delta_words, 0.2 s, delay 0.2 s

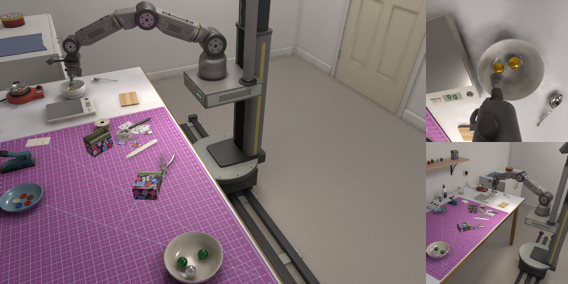R -670 734 1456, -23 97 -10, -40 0 92, 40. Base. Camera 792, -1 59 81, 100 1 0

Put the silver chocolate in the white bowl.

R right 43 up 63 near 41 tipaway 1 tipright 2 B500500500
